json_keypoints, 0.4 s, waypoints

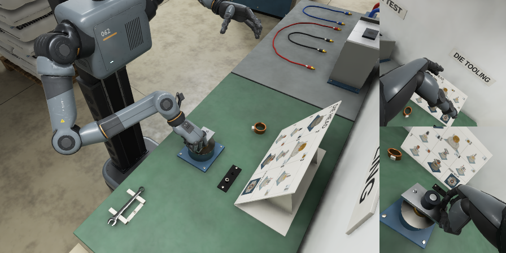R 481 -44 93, 1 0 -100, 99 11 1, 0, tips 15 37 106, 25 57 108, 6 43 70, -13 40 62. L 467 228 445, 61 -75 -27, -78 -62 -3, 96, tips 17 13 122, 29 -106 123, 6 -107 125, -18 -107 121. Base. Camera 871 -518 918, -43 49 -76, 78 63 -3
{"right": {"points": [480.0, -44.9, 212.6, 470.7, -45.5, 92.5, 490.5, -43.3, 92.6], "thumb": [14.6, 36.6, 106.0], "index": [24.9, 57.1, 107.6], "middle": [5.6, 43.3, 69.9], "ring": [-13.2, 40.2, 61.7]}, "left": {"points": [394.3, 318.0, 476.9, 421.9, 192.1, 443.0, 512.5, 264.3, 446.9], "thumb": [16.9, 12.7, 122.0], "index": [29.1, -106.0, 123.5], "middle": [5.6, -106.9, 124.6], "ring": [-18.0, -107.0, 121.0]}, "base": [0.0, 0.0, 0.000]}

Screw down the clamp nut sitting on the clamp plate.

{"right": {"points": [477.9, -43.1, 212.5, 471.5, -36.5, 92.5, 487.2, -49.2, 92.6], "thumb": [15.2, 37.8, 104.9], "index": [24.9, 55.4, 106.7], "middle": [5.6, 43.3, 68.7], "ring": [-13.2, 40.2, 60.5]}, "left": {"points": [394.6, 317.8, 476.8, 422.2, 191.9, 442.8, 512.8, 264.1, 446.7]}, "base": [0.1, 0.0, 0.000]}
